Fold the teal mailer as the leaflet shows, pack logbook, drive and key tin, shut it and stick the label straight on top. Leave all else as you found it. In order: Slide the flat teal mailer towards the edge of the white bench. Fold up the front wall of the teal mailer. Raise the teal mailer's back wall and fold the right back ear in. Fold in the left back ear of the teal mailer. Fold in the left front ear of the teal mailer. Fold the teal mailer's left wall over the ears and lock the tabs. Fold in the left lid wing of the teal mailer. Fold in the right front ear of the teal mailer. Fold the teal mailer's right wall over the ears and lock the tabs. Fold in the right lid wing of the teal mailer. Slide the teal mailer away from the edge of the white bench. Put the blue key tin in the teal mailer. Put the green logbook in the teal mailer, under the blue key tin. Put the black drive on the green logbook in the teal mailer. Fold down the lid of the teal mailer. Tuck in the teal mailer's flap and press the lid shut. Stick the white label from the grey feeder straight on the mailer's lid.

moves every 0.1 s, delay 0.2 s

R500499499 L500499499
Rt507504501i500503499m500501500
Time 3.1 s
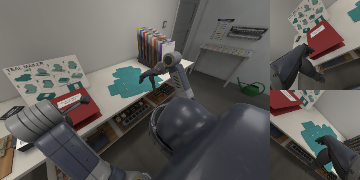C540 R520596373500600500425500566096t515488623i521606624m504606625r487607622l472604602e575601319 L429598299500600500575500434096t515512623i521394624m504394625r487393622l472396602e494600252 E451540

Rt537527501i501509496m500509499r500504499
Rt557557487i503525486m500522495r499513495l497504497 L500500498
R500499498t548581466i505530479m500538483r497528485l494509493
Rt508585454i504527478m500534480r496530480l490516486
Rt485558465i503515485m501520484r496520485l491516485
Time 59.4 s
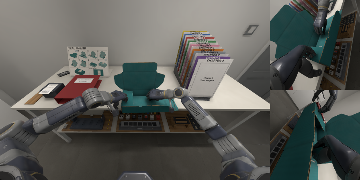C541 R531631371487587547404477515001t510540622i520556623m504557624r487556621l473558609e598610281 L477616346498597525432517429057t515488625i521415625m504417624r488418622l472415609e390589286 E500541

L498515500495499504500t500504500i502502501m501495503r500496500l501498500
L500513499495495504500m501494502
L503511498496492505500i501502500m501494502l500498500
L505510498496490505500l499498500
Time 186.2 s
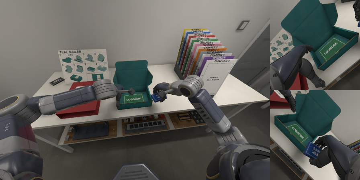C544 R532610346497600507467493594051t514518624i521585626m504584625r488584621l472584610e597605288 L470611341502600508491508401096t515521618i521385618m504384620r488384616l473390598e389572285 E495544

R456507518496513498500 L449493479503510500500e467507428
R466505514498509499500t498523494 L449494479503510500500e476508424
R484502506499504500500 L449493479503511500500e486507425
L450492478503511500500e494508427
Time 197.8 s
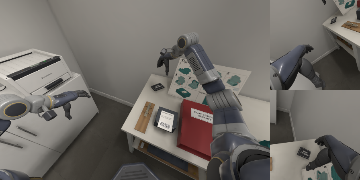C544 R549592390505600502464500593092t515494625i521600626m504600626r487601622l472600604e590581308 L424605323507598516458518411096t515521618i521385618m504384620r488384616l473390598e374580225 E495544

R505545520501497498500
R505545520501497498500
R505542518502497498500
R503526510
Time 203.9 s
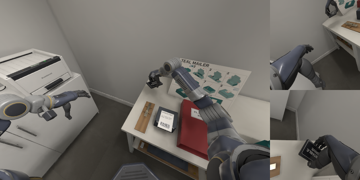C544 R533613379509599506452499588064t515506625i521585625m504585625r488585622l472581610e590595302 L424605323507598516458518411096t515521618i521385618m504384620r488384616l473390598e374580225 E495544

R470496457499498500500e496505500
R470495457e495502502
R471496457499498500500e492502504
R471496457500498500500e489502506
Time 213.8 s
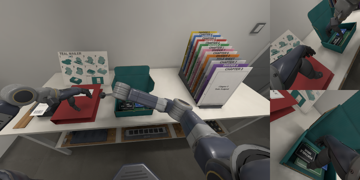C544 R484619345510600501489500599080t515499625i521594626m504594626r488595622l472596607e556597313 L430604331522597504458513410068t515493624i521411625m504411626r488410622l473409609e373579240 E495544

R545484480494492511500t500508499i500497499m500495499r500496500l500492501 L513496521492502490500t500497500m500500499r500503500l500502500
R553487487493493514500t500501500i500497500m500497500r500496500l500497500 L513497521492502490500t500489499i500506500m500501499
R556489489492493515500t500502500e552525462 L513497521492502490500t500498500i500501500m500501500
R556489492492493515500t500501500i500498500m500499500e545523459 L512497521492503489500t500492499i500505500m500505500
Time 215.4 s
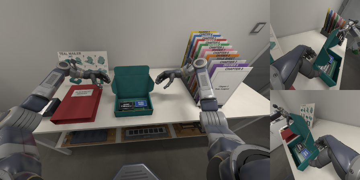C544 R542599367438560449440505580055t515512624i521582625m504582625r488583622l472585609e587598301 L451599366569557455447498415055t515488624i521418625m504418625r488417622l473415609e396581290 E495544

R494498513 L504499504498500497500
R498500503499500502500
hold
hold
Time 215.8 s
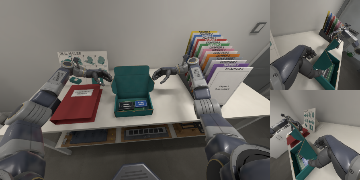C544 R539599374434551444436503577055t515512624i521582625m504582625r488583622l472585609e582591308 L452599368572551453447497415056t515488624i521418625m504418625r488417622l473415609e400580294 E495544

hold
hold
R499501499
hold
R499500498
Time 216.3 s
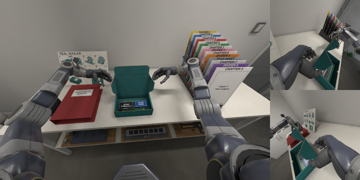C544 R539599374434551444436502577055t515512624i521582625m504582625r488583622l472585609e582591308 L452599369572551453447497415056t515488624i521418625m504418625r488417622l473415609e400580294 E495544

hold
hold
Re502496501
Re506493500
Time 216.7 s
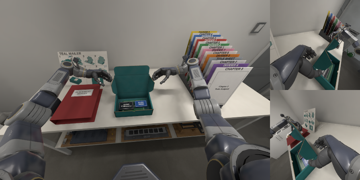C544 R539599374434551444436503577055t515512624i521582625m504582625r488583622l472585609e581591308 L452599369572551453447497415056t515488624i521418625m504418625r488417622l473415609e400580294 E495544

Re508491500
Re508491500
Re508491500
Re508490500
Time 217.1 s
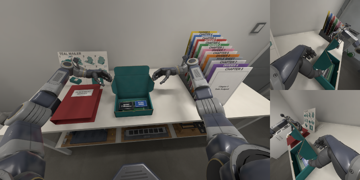C544 R539599374434551444436503577055t515512624i521582625m504582625r488583622l472585609e585589308 L452599369572551453447497415056t515488624i521418625m504418625r488417622l473415609e400581294 E495544

hold
hold
hold
R484499495501499500500 L514500496501500500500
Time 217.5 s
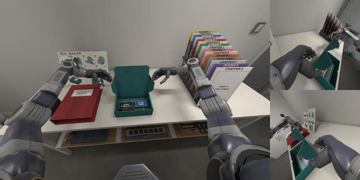C544 R539599374434551444436503577055t515512624i521582625m504582625r488583622l472585609e588586307 L452599369572551453447497415056t515488624i521418625m504418625r488417622l473415609e400580294 E495544

R470499492503499500500 L528500494502500500500e499506497
R467499490504499500500 L531499493503499500500e497505496
R471500489504500500500 L528499491505499500500
R477501485507500501500e504516490 L523501488508500500500
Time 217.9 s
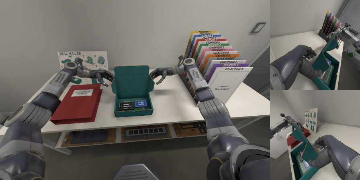C544 R529599372435553445435500576055t515512624i521582625m504582625r488583622l472585609e587591306 L462599367572553455447499415056t515488624i521418625m504418625r488417622l473415609e399582292 E495544

R484502481510500503500e507521484 L518503483511500499500
R493505474516499507500e508531474 L511506476516501496500
R499509469521498510500e506539466 L505510469522502494500
R502514468523497511500 L502514468525503493500
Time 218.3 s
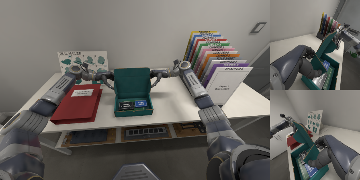C544 R521601364433558454435484575057t515510624i521583625m504582625r488583622l472585609e590601298 L470601360573558464447515417057t515489624i521417625m504418625r488417622l473415609e395590285 E495544

R502517470524496511500 L502517470525505492500t500499501
R502521474524494511500 L502520474525506493500i501501500
R501522478522494509500i500499500 L502521478523506494500
R500514486514496505500t500502500 L502514486514504496500
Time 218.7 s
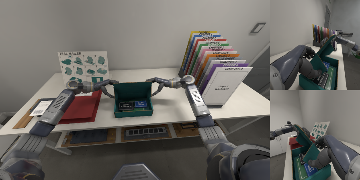C544 R522608353425559471437449559057t515511624i521583625m504582625r488583622l472585609e587618283 L471608349578560482446550433056t515489625i521417625m504418625r488417622l473415609e396609270 E495544

Li500502500
Ri500498500 L500500498501501500500
L500500499
Lt500500499e497496502
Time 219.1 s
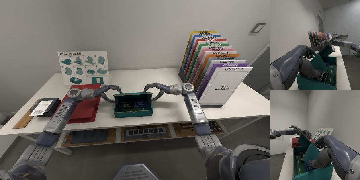C544 R522612350423559476438440550057t515511624i521583625m504582625r488583622l472585609e585622279 L471611346580559487446561442056t515488625i521417625m504418625r488417622l473415609e399615266 E495544

hold
hold
hold
R509507492506497501500i500498500 L492506491506503501500
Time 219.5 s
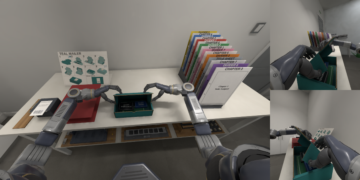C544 R522612350423559476438440550056t515511624i521583625m504582625r488583622l472585609e585622279 L471612346580559487445560442056t515489624i521417625m504418625r488417622l473415609e398614266 E495544

R519512487512493500500t500497500i500502501m500505500r500504500l500505500 L484513484512507503500
R525508491512490495500t500488500i500511500m500512500r500512500l500511498 L485515486514511508500
R525501498511489490500t500495500i500504500m500503500r500504500l500503500e517479517 L491514491514514513500
R519495499508493487500t500491500i500508500m500507500r500508499l500505498 L496514494514514515500i499504500
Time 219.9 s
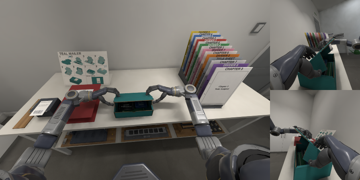C544 R529615347427564477432436536065t515507625i521587626m504588625r488588622l472591609e586621279 L466616342575565489437564456057t515489624i521416625m504417625r488417622l473415609e398615265 E495544

R510490495506499485500t500486499i500510500m500513500r500513500l500508497 L500513495512511514500i499505500
R491488485506507483500t500484498i500515498m500516500r500513500l500513494 L501510496509507511500m500501501
R473488477508513482500r500508500 L501507497507504508500i500504500
R464488473509516482500r500505499 L500506497506503507500
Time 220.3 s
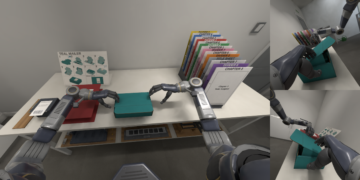C544 R533613344444581483418450528095t515491624i521601625m504602626r488602622l472599605e592617279 L464622340559581491420556479056t515489624i520418625m504417625r488417622l473415609e396610269 E495544

R462488472509517481500i500501500e503503490 L500507497506503507500
R462490473509517482500m500501500r500502500e503497501 L501507498505503506500
R462492476509517485500e499495511 L501506498505502505500m500502500
R459497481508517494500e489504510 L501504499503502504500
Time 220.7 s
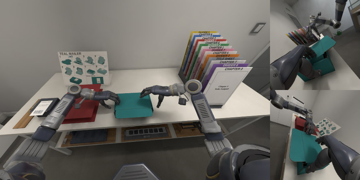C544 R518609334469595507416469544096t515487623i521606624m504606625r488607621l472603603e593619275 L464625340550586496414549488055t515489624i521420625m504417626r488417622l473415609e396609270 E495544

R456502488507516504500 Li501500500
R455506491507516508500 L500500499500500500500i500499500
R457506491507515508500 Li500498500m500501499
R471503493505510506500 Li500498500
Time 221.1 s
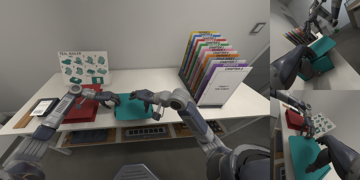C544 R499610329473593524429464560096t515487623i521606624m504606625r488607622l472603603e584624277 L465626339547588497412547490055t515489624i521420625m504417626r488417622l473415609e395608270 E495544

R490501497 Lm500502499
hold
R502500500
R501501500
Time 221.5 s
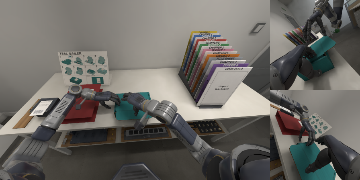C544 R492610327470591530437458565096t515487623i521606624m504606625r488607622l472604603e578628275 L465626339548588497412547490056t515489624i521418625m504418625r488417622l473415609e396609270 E495544

R500509500501501501500
R499519500 L500499500m500501501
R499516500501500501500 L497488511500500501500e497486513
R500508500501500501500 L492476526499500501500e498473528
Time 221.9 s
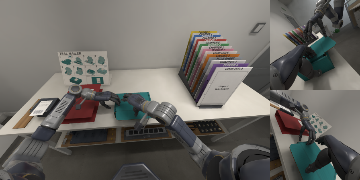C544 R492615328470590531438457565096t515487623i521606624m504606625r488607622l472604603e576631268 L464626340548588497412547490055t515489624i521418625m504418625r488417622l473415609e395609270 E495544

R501504500 L494478541500501502500m500499500
R501503500501500501500t501501501 L501489551503501503500
R501503499e501501494 L506496554505501503500
R501503499 L507499553506501504500
